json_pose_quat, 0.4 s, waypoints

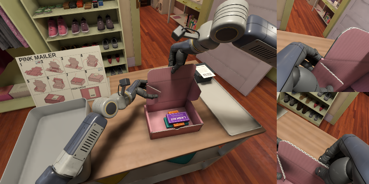R 536 -6 271, -1 18 -98, 100 8 0, 0, tips 16 38 123, 21 50 125, 3 49 125, -12 47 122, -27 49 110. L 529 66 171, -4 -91 -42, -100 4 0, 39, tips 13 -17 124, 21 -70 125, 4 -72 125, -12 -72 122, -27 -70 109. Base. Camera 154 183 584, 68 -8 -73, -18 -98 -5
{"right": {"position": [0.536, -0.006, 0.271], "rotation": [0.065, -0.674, -0.733, -0.063], "gripper": 0.000, "thumb": [0.016, 0.038, 0.123], "index": [0.021, 0.050, 0.125], "middle": [0.003, 0.049, 0.125], "ring": [-0.012, 0.047, 0.122], "little": [-0.027, 0.049, 0.110]}, "left": {"position": [0.529, 0.066, 0.171], "rotation": [0.388, 0.584, -0.608, 0.373], "gripper": 0.039, "thumb": [0.013, -0.017, 0.124], "index": [0.021, -0.070, 0.125], "middle": [0.004, -0.072, 0.125], "ring": [-0.012, -0.072, 0.122], "little": [-0.027, -0.070, 0.109]}, "base": [0.000, 0.000, 0.000]}

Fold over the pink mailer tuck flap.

{"right": {"position": [0.535, -0.005, 0.268], "rotation": [0.065, -0.676, -0.732, -0.060], "thumb": [0.019, 0.078, 0.099], "index": [0.018, 0.022, 0.109], "middle": [0.005, 0.036, 0.118], "ring": [-0.010, 0.039, 0.118]}, "left": {"position": [0.534, 0.061, 0.172], "rotation": [0.388, 0.585, -0.607, 0.374], "gripper": 0.033, "thumb": [0.015, -0.018, 0.124], "index": [0.021, -0.063, 0.125], "middle": [0.004, -0.066, 0.125], "ring": [-0.012, -0.063, 0.122], "little": [-0.027, -0.063, 0.109]}}
